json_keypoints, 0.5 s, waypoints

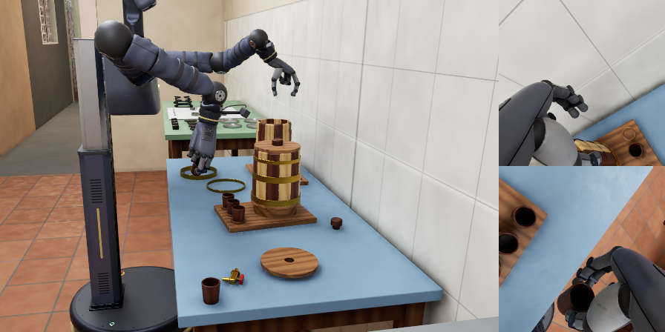R 243 -438 193, -23 57 -79, -11 -82 -56, 30, tips 15 22 124, 24 66 126, 6 68 125, -10 43 56, -22 42 51. L 600 -95 369, -1 -1 -100, -100 -2 1, 56, tips 15 -11 124, 24 -82 125, 6 -82 125, -10 -40 66, -21 -39 60. Base. Camera 117 -1744 559, 20 94 -27, 98 -20 2
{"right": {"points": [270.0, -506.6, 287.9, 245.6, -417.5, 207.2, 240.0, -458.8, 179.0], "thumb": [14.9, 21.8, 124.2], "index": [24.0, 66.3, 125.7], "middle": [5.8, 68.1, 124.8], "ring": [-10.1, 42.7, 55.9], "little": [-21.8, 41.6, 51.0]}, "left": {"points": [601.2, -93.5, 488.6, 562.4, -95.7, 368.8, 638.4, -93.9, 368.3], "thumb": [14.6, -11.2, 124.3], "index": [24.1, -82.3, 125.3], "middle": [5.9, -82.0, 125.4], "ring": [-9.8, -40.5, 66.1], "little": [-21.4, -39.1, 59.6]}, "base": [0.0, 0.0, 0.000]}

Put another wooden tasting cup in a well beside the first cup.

{"right": {"points": [334.6, -405.6, 291.7, 278.4, -328.6, 216.6, 291.7, -350.9, 192.3], "thumb": [17.5, 42.8, 119.1], "index": [22.1, 54.3, 122.5], "middle": [5.7, 59.3, 121.8], "ring": [-10.2, 43.0, 55.7], "little": [-21.5, 41.6, 51.0]}, "left": {"points": [600.0, -94.6, 543.8, 561.1, -96.8, 424.1, 637.2, -95.0, 423.6], "thumb": [14.7, -11.3, 124.3], "index": [24.3, -82.1, 125.3], "middle": [5.9, -82.1, 125.3], "ring": [-9.9, -40.5, 65.7], "little": [-21.1, -39.1, 59.7]}}
